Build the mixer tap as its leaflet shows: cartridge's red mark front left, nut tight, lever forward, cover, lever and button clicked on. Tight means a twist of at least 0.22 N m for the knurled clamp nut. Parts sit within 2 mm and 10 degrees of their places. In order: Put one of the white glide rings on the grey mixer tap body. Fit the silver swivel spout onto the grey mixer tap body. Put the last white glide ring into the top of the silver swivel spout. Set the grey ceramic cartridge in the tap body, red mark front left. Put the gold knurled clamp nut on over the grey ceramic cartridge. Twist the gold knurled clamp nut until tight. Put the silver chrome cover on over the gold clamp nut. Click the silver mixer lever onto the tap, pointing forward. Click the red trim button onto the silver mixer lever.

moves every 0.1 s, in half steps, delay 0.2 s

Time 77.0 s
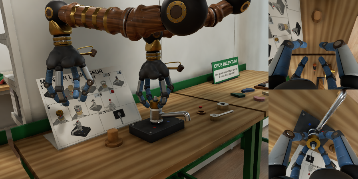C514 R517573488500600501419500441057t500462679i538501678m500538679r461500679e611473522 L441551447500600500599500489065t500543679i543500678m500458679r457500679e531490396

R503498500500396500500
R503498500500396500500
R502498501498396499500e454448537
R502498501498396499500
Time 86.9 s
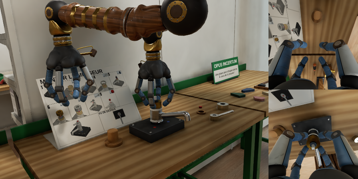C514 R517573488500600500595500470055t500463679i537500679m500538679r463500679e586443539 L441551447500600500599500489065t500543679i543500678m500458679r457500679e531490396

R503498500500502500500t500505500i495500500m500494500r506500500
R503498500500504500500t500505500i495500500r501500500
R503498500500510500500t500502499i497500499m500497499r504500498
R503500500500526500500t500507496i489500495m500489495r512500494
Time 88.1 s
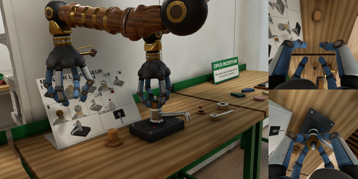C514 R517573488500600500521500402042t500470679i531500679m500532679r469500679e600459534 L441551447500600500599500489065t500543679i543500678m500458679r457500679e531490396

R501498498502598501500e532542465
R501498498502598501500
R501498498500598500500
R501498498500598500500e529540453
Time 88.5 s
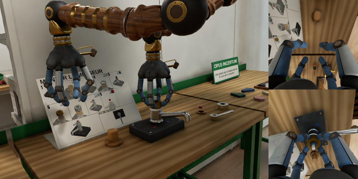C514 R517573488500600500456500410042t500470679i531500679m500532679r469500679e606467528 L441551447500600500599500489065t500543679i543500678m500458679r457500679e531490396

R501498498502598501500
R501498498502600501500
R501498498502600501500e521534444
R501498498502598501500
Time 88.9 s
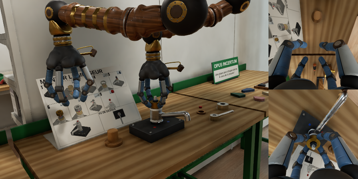C514 R517573488500600500406500465042t500470679i531499679m500531678r469500679e613476518 L441551447500600500599500489065t500543679i543500678m500458679r457500679e531490396

R501498498502598501500
R501498498502598501500t500514493i480501490m499481491e511522447
R501498498502598501500
R500498500502598501500
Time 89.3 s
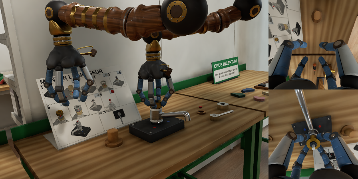C514 R517573488500600500413501549042t500470679i531499679m500531678r469500679e619485501 L441551447500600500599500489065t500543679i543500678m500458679r457500679e531490396

R502498501502598501500e502514460
R503498500502598501500
R502498501502598501500
R503498500502598501500e499504476
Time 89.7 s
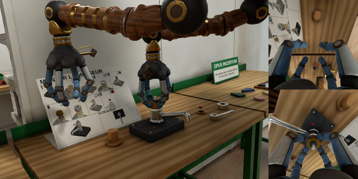C514 R517573488500600500462500592042t500470679i531500678m499531678r469499679e620488493 L441551447500600500599500489065t500543679i543500678m500458679r457500679e531490396

R503496500502598501500
R503498500500598500500
R503498500500598500500
R503496500502600501500
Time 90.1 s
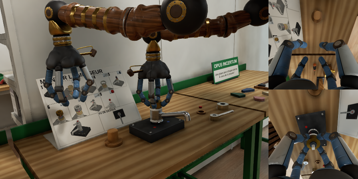C514 R517573488500600500545500589042t500470679i531500678m499531678r469499679e620489485 L440551447500600500599500489065t500543679i543500678m500458679r457500679e531490396

R503496500502586501500
R503498500500548500500
hold
hold
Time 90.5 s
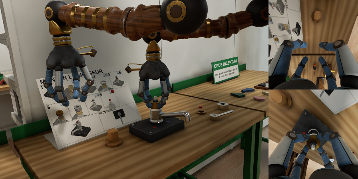C514 R517573488500600500589500545042t500470679i531500678m499531678r469499679e621490482 L440551447500600500599500489065t500543679i543500678m500458679r457500679e531490396

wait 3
R504496501
hold
hold
Rt500509496i487500494m500487494r514501494
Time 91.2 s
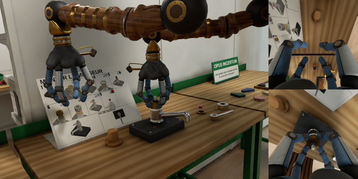C514 R517573488500600500592500540042t500470679i531500678m499531678r469499679e621490482 L440551447500600500599500489065t500543679i543500678m500458679r457500679e531490396

Rt500502499i497500499m500497499r503500499
R503496500502498501500t500499500i501500500m500501500r499500500
Rt500499500i501500500m500501500r499500500
R503496500500494500500t500498500i502500500m500502500r499500500
R503498500500484500500t500498499i502500499m500502499r498500499e496498515
R503498500500452500500t500494499i506500499m500506499r494500499
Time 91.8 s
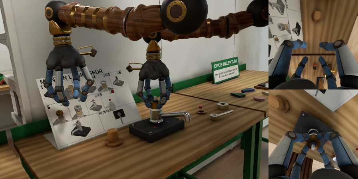C514 R517573488500600500591500541047t500467679i533500679m499533679r467499679e621490481 L441551447500600500599500489065t500543679i543500678m500458679r457500679e531490396

R504498501500420500500t500495500i505500500m501505500r495501500
R504498498500404500500
R503500500500402500500m501501501e495494527
R503500500500402500500
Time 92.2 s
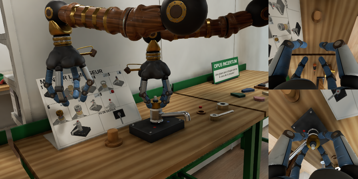C514 R517573488500600500556500583057t500462679i538500678m500539678r462500679e621490484 L440551447500600500599500489065t500543679i543500678m500458679r457500679e531490396

R503498503500404500500
R504498498498402499500e493490536
R503498500498398499500
R504498501500398500500e491486548
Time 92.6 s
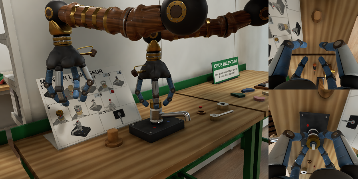C514 R517573488500600500494500600058t500462679i538500679m500539679r462500679e621489488 L441551447500600500599500489065t500543679i543500678m500458679r457500679e531490396

R504498501500398500500
R503498503498398499500
R503498500498398499500e483474564
R503498500498398499500
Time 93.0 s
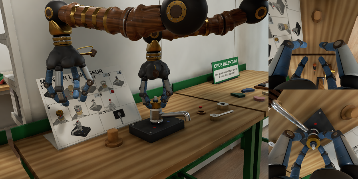C514 R517573488500600501424499565058t500462679i538500679m500539679r462500679e620486497 L440551447500600500599500489065t500543679i543500678m500458679r457500679e531490396

R503498500498398499500
R503498500497398500500e474464565
R503498500497398500500
R502498501498398499500
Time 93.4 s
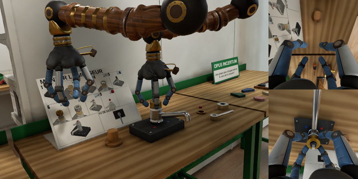C514 R517573488500600501400500491058t500462679i538500679m500539679r462500679e617481510 L440551447500600500599500489065t500543679i543500678m500458679r457500679e531490396

R502498501500398500500e464454556
R503496500499398502500
R503496500498398499500
R501498498498398499500
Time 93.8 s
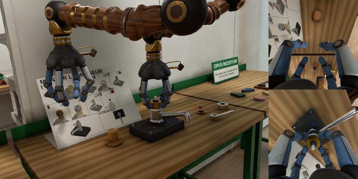C514 R517573488500600501437500423058t500462679i538500679m500539679r462500679e610472523 L441551447500600500599500489065t500543679i543500678m500458679r457500679e531490396

R500498500498398499500e455448538
R503498500498398499500
R503496500498398499500
R503496500499398502500e457450524
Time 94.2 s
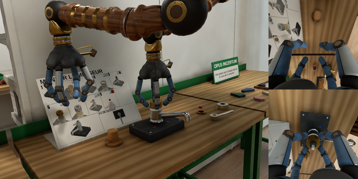C514 R517573488500600501521501402058t500462679i538500679m500539679r462500679e599458534 L441551447500600500599500489065t500543679i543500678m500458679r457500679e531490396

R503498500499398502500
R503498500498400499500
R503498500498400499500
R502498501500430500500
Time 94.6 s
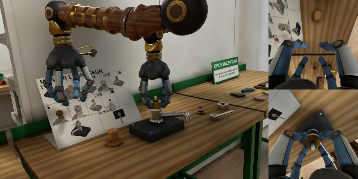C514 R517573488500600500584500446058t500462679i538500679m500539679r462500679e590447539 L441551447500600500599500489065t500543679i543500678m500458679r457500679e531490396

R503498500500472500500
hold
hold
Rt500501500i499500500m500498500r502500500
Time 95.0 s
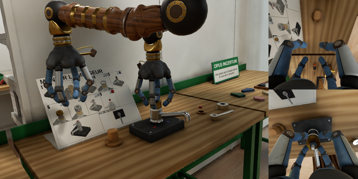C514 R517573488500600500597500476058t500462679i538500679m500539679r462500679e586443540 L440551447500600500599500489065t500543679i543500678m500458679r457500679e531490396

Rt500505500i495500500m500495500r506500500
R503498500500502500500m500495500
Rt500505500i495500500m500494500r506500500
R503498500500502500500t500505500i495500500m500494500r502500500
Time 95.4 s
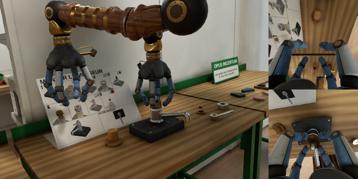C514 R517573488500600500597500475052t500464679i536500679m500536679r464500679e586444540 L441551447500600500599500489065t500543679i543500678m500458679r457500679e531490396

R503500500500508500500t500500499i495500500m500494500r501500499
R503500500500524500500t500502499i499500499m500498499r504500498
R503500500500542500500t500507497i492500496m500490495r512499495e513514497
R503500500502570501500t500513495i485501493m500484492r519500492
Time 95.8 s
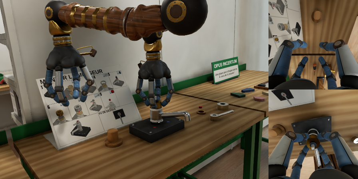C514 R517573488500600500594500466047t500466679i532499679m500532680r466500679e587445539 L440551447500600500599500489065t500543679i543500678m500458679r457500679e531490396

R503498500502592501500t500515493i480501490m499479489r523499489
R503498500500600500500r522499490
R503498500500602500500i481500491
R503498500502602501500e538544477
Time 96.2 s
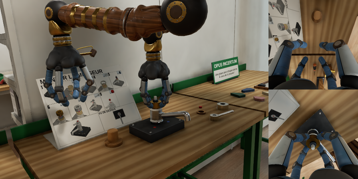C514 R517573488501600500555500417043t500468678i531500678m500531679r468500679e595453537 L440551447500600500599500489065t500543679i543500678m500458679r457500679e531490396

R503498500502600501500
R503498500500600500500
R503498500500602500500
R503498500502602501500
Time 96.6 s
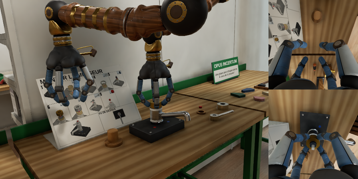C514 R517573488500600500480500402043t500468678i531500678m500531679r468500679e604464531 L441551447500600500599500489065t500543679i543500678m500458679r457500679e531490396

R503498500502600501500e529540456
R503498500500600500500
R503498500500600500500
R503498500500602500500
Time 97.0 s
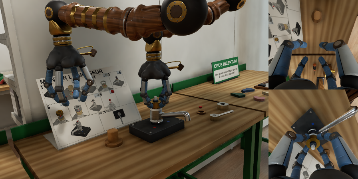C514 R517573488500600499417500445043t500468678i531500678m500531679r468500679e612474521 L441551447500600500599500489065t500543679i543500678m500458679r457500679e531490396

R503498500501602498500e519534446
R503498500503600500500
R503498500502600501500
R504498501502602501500e512522445
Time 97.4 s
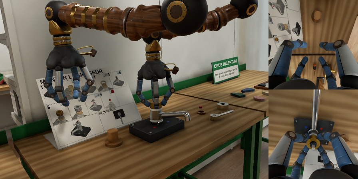C514 R517573488500600499401501511043t500468678i531500678m500531678r468500679e617481511 L441551447500600500599500489065t500543679i543500678m500458679r457500679e531490396

R504498501500602500500
R503498500500600500500
R504498498502592501500e501512462
R504498498502556501500
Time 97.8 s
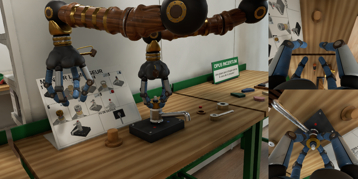C514 R517573488500600499437501578043t500468678i531500678m501531678r469500679e620486498 L440551447500600500599500489065t500543679i543500678m500458679r457500679e531490396

R504498498500520500500
hold
hold
R504496498502512501500t500516492i477500488m498476488r524500488
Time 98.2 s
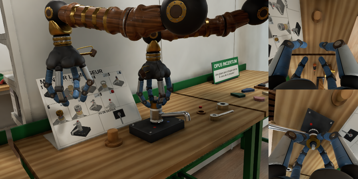C514 R517573488500600499469501595043t500468678i531500678m501531678r469500679e621488492 L440551447500600500599500489065t500543679i543500678m500458679r457500679e531490396

R503496500500528500500t500519491i472500485m498471485r529500485
R503498500500534500500t500520490i471500484m498471484r529500484
R504498498500534500500m498471484
R504496498500536500500i471501484r529500484
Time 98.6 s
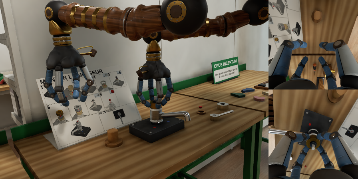C514 R517573488500600499483501599043t500468678i531499678m501530678r469500679e621488490 L440551447500600500599500489065t500543679i543500678m500458679r457500679e531490396

R503496500500536500500
R503496500500534500500
R503496500502536501500
R503496500502536501500i471503484m496471484r529498484
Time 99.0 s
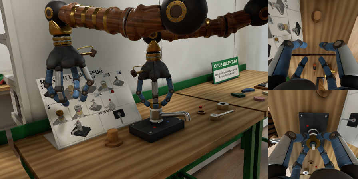C514 R517573488500600499514501599043t500468678i531498678m502530678r469501678e621489487 L440551447500600500599500489065t500543679i543500678m500458679r457500679e531490396

R503496500500536500500
R501496498500536500500i471505484m493471484r528496485
R501496498500536500500
R503496500500528500500i470507484m491471484r528493485
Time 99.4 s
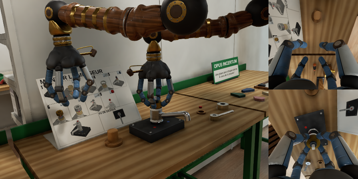C514 R517573488500600500540500592043t500468678i532496678m504531678r470503678e621490484 L440551447500600500599500489065t500543679i543500678m500458679r457500679e531490396

R503496500500518500500e494498510
R503498500500498500500i470511484m488471484r528490485
Ri470512484m487471484r528489485
hold
